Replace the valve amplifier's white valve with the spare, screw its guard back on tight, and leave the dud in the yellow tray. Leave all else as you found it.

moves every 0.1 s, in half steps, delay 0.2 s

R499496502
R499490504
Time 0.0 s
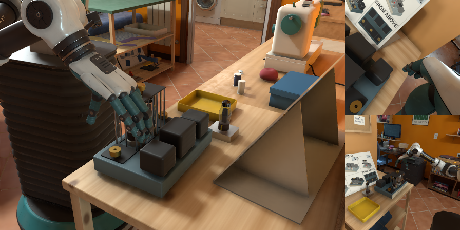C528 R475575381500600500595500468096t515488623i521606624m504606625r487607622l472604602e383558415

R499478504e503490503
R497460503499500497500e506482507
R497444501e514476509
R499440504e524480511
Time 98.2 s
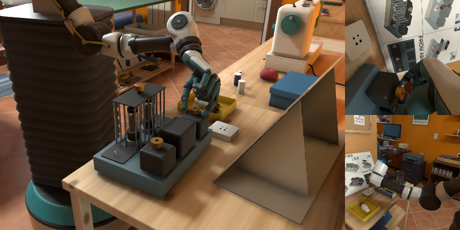C528 R514588425467574442587501451023t515521625i515573626m506544574r490541567l478539560e438565497

Rt500506500i500493500
Rt500505500i500493500
Rt500505500i500493500
Rt500505500i500497500
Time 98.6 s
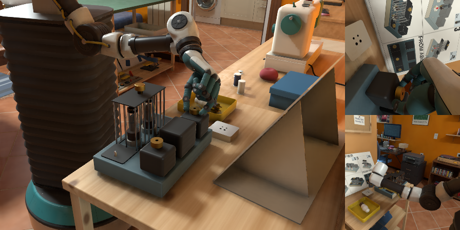C528 R514588425467574442587501451013t515527625i515567626m506544574r490541567l478539560e438565497

Rt501505499i501493498r500500499l501500499
Rt501511496i502487495m500500497r500500497l501500497
Rt502517494i503481493
Rt502518494m500500497r500500497
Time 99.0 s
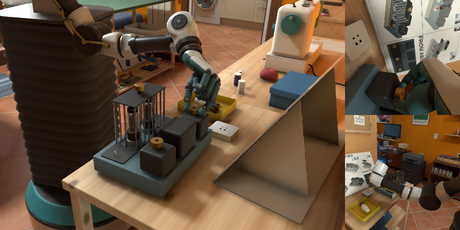C528 R514588425467574442587501451011t515528625i515564626m506544574r490541566l479539560e438565497

R493492506t502519495m500500497r500500497l500500497
R482480521t501518495m500500497
R467470537m500500497r500500497
R446474555m500500497r500500497l501501498
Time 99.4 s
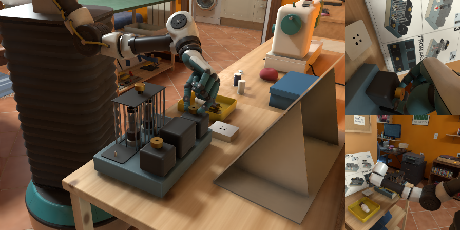C528 R514588426467574442587501451010t515528624i515563625m507544570r490540562l479539556e438565497

R429490561
R425522558m500500497r500501497l500501498
R437548545501500503500
R456558526m500500497l500501498
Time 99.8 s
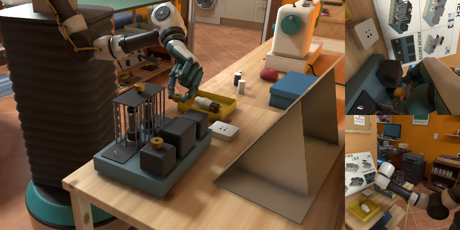C528 R502585436468575442588500452010t515528624i515563625m507544567r491540559l479540553e430572502

R477546511r499501498
R490526503
Rm500501499r499501499l500501499
hold
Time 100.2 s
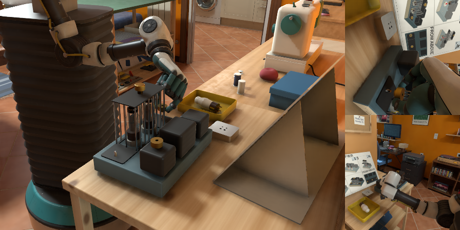C528 R494595440467575442588501452010t515528624i515563625m507544564r490542557l479541551e419578507

hold
R502500501
R504504500
R504506500
R502506501
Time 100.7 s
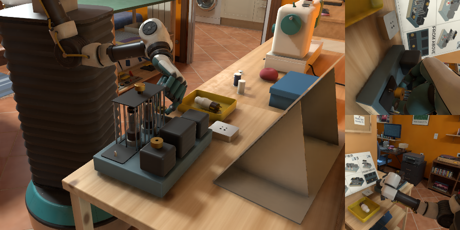C528 R494596440467575442588501452011t515528624i515563625m507545563r490542556l478542551e418579507

R499506502
R497506501
hold
R499498502
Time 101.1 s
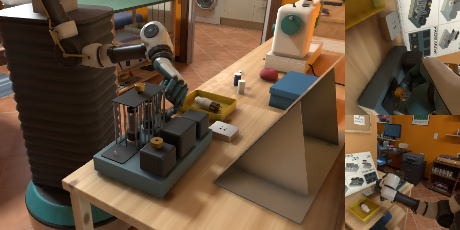C528 R495598440467575442588501452011t515528624i515563625m507545563r490542556l478542551e418579507

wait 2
Rt501509498i501492498
Rt500501500i500500501
Rt500498500i500502500
Rt500498500i500502500
R499498502
hold
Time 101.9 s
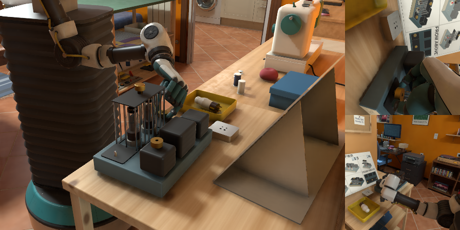C528 R495599440467575442588501452014t515526625i515564626m507545563r490542556l478542551e418579507

R481496499498500499500
R451492493499502497500
R455494483499502497500t500501500i500500499m500500501
R496494475
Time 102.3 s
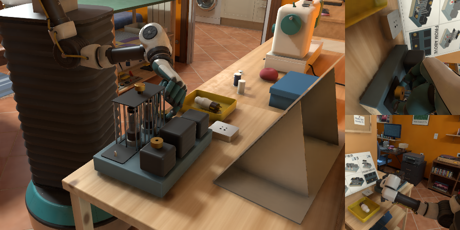C528 R493599439467574442588501452016t515525625i515568626m507545563r490542556l478542551e417579507

R547496494i501495499
R579496529i500499500m500499503r500499502l500499502
R558498556t500501500m500498504r500499504l500499503
R509494557t504508499i500501500m500500503
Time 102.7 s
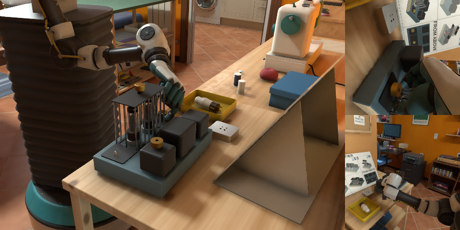C528 R495599437467575442587500451016t514525625i515566625m507545564r490542556l478542551e417579504

R454494521t504513498m500500502
R418498474t501504499m500500502r500500502l501498503
R438498447t500501500l501498503
R488498446t499499500m499500505r500500502l501498503
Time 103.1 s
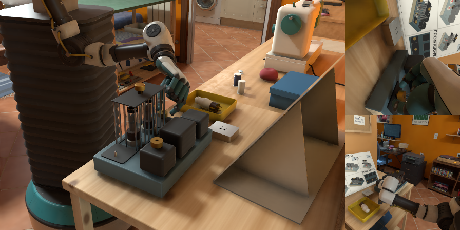C528 R494599444468575442587500451013t515527624i515567625m507544568r490541560l478541554e419579511

R542498484i500489499r500500502l500499502
R578494531t500499500i500497500m500500502r500500502l500500502
R560496558i500499500m500500502r500500502
R509494557t504507499i500501500r500500502l501500502
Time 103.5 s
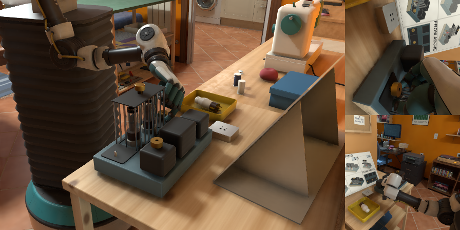C528 R495599436467575442587500451014t514526624i515566625m506543572r490541563l478539557e416579504

R454496519t504512499r500500502
R419500472t501503500
R438496447r500499501
R487498448t499499500
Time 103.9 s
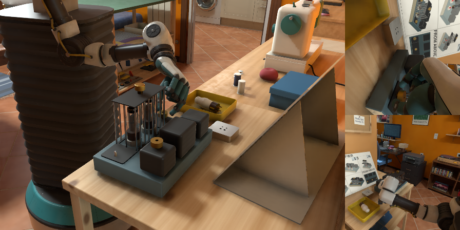C528 R494599444468575442587500451013t516527624i515567625m506543574r490541565l479539559e419579511

R544498484i500489499
R580496532i500497500
R560496558
R509494557t504508499i500501500
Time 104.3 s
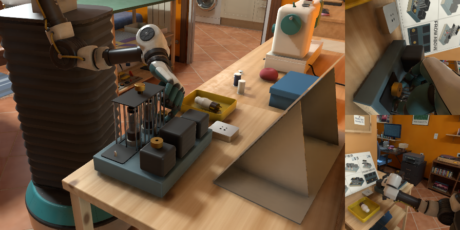C528 R495599436467575442587500451014t514525624i515566625m506543574r490540566l479539560e416579504

R454494519t504512499
R419498472t501503500
R438496447
R487498448
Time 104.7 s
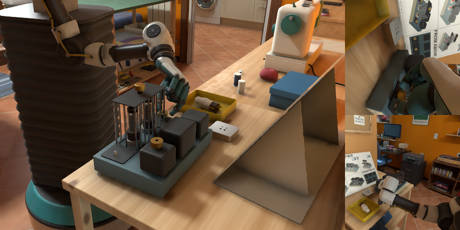C528 R494599444468575442587500451013t516528624i515567626m506543574r490540566l479539560e419579511

R542498484i500489498
R580496532i500497499
R561496559t500499500
R509494557t504508499
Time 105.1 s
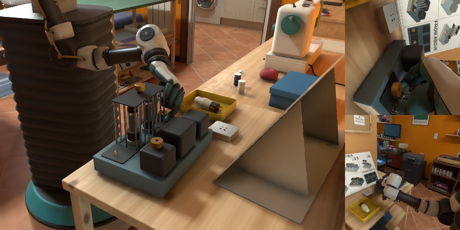C528 R495599436467575442587500451014t514526625i515566625m506543574r490540566l479539560e416579504

R454496519t503512498i500501500
R419500472t501503499
R439496446
R488498446t499498501
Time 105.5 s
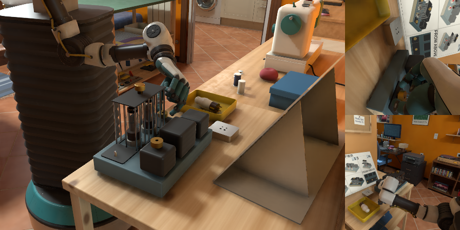C528 R495599444468575442587500451012t515528624i515567625m506543574r490540566l479539560e419579511

R542496484i500490499
R580494532i500497500
R561496559
R509494557t504508499
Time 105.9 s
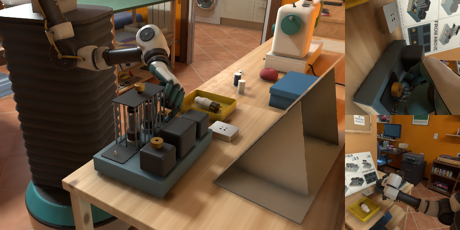C528 R495599436467575442587500451015t514525625i515567625m506543574r490540566l479539560e416579504

R454496521t504513498
R418500474t502504499
R438496447t500501500
R488498446t499499500
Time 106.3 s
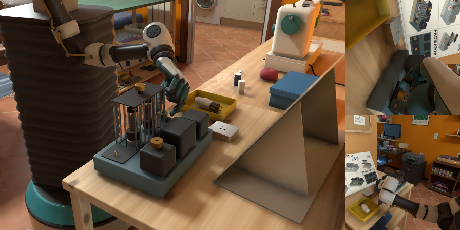C528 R494599444468575442587500451012t515528624i515567625m506543574r490540566l479539560e419579511

R542498484i500489499
R578496531t500499500i500497500
R560496558i499500500
R511494557t504507499i500501500
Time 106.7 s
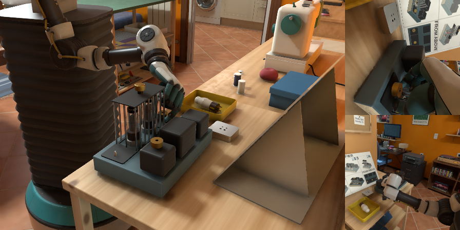C528 R495599436467575442587500451014t514526624i515566625m506543574r490540566l479539560e416579504

R456494520t504512499
R419498472t501503500
R438496447
R487498448t499499500
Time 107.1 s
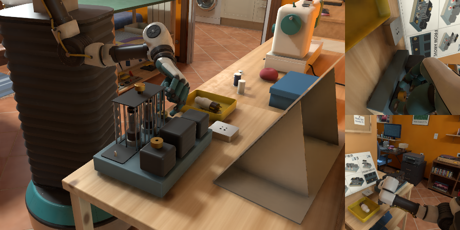C528 R495599444468575442587500451013t516527624i515567626m506543574r490540566l479539560e419579511

R542498484i500490499
R580496532
R561496559i500499500
R509494557t504508499
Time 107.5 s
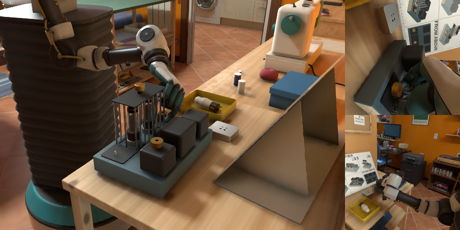C528 R495599436467575442587500451014t514525625i515567626m506543574r490540566l479539560e416579504

R470494523t503512499i500501500
R462498482t501503500
R478496466
R491498478t500499500
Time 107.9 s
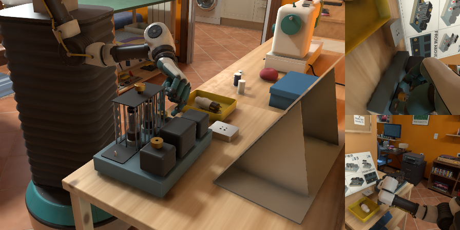C528 R496599444467574442587500451012t515528624i515566626m506543574r490540566l479539560e420579512

Rt500499500
hold
hold
R467494496
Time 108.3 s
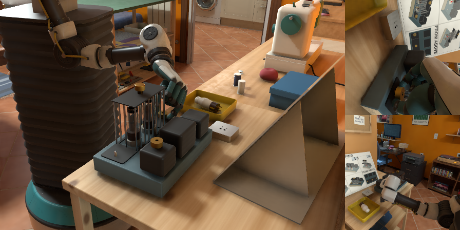C528 R495599440467575442587500451013t515527625i515567626m506543574r490540566l479539560e418579508

R447494487498498499500
R472496477
R523496479i501494499
R566496512i500495499
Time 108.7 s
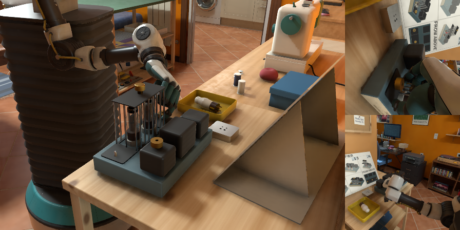C528 R489599438468574441588499452016t515527625i515572626m506543574r490540566l479539560e413580506

R576496547i500499500
R534498559500500500500
R482494542t505512499
R431498496t502506499
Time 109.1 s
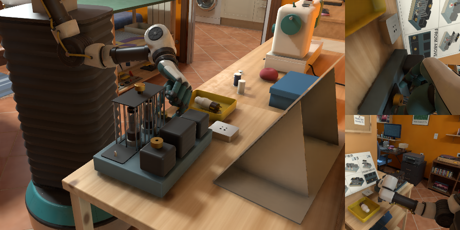C528 R500599442468574441588500452022t513518626i515566625m506543574r490540566l479539560e421578508

R420496456t500501500
R465496445
R515500459i500488498
R565496509i500493499
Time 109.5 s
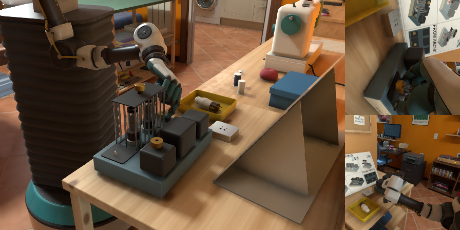C528 R490599439468574441588499452017t515528624i515576627m506543574r490540566l479539560e413581508

R578496550i500498500
R535496562i500501500
R482494544t505512498i500501500
R431498496t502506499
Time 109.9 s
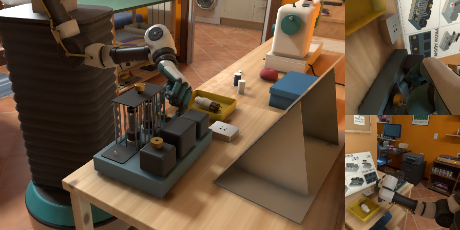C528 R500600441467574441587500452022t512518626i515566626m506543574r490540566l479539560e421578508

R420498456t501501500
R465496445t500499500
R513498458i500488498
R566496507i500492499
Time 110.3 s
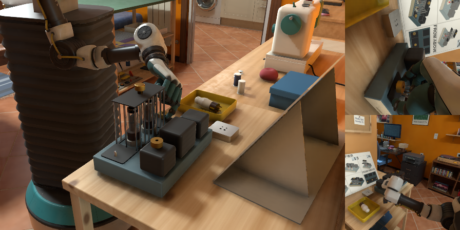C528 R490599439468574441588499452017t515527624i515576627m506543574r490540566l479539560e413581508

R578496550i500498500
R533496561
R482494544t504512499i500501500
R432498494
